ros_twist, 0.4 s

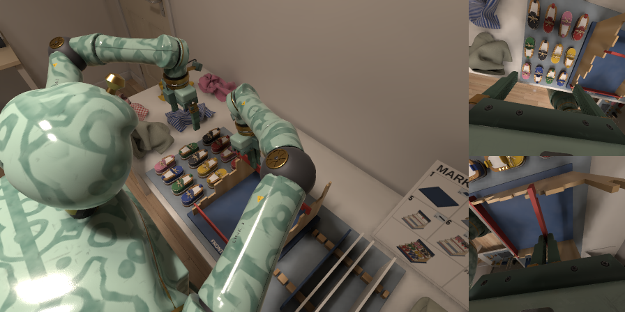R 509 53 194, 0 -26 -96, 100 -1 0, 5. L 427 289 279, 0 0 -100, 0 -100 0, 110. Base. Camera 145 -281 799, 42 50 -76, 75 -66 -2

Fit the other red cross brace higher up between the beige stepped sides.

right_twist: {linear: {x: 0.001, y: 0.000, z: -0.008}, angular: {x: 0.00, y: 0.00, z: 0.00}}
right_gripper: {position: 0.000}
left_twist: {linear: {x: 0.000, y: 0.000, z: 0.000}, angular: {x: 0.00, y: 0.00, z: 0.00}}
left_gripper: {position: 0.110}
cmd_vel: {linear: {x: 0.000, y: 0.000}, angular: {z: 0.000}}
